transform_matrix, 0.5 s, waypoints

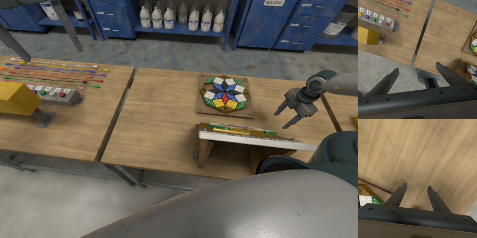R 336 -652 80, 1 0 -100, -99 15 -1, 70. L 621 173 470, 0 0 -100, 0 -100 0, 128. Base. Head -20 57. Camera 121 -26 734, 51 -19 -84, -34 -94 0
right matrix: -0.148 -0.989 0.010 0.336 -0.989 0.148 0.002 -0.652 -0.003 -0.010 -1.000 0.080; gripper: 0.070
left matrix: 1.000 0.000 -0.003 0.621 0.000 -1.000 0.001 0.173 -0.003 -0.001 -1.000 0.470; gripper: 0.128
base: 0.000 0.000 0.000
head: -0.349 0.994

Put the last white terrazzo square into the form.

right matrix: -0.186 -0.983 0.007 0.122 -0.983 0.186 0.004 -0.724 -0.006 -0.006 -1.000 0.079
left matrix: 1.000 0.000 -0.001 0.621 0.000 -1.000 0.002 0.173 -0.001 -0.002 -1.000 0.470
head: -0.348 0.993
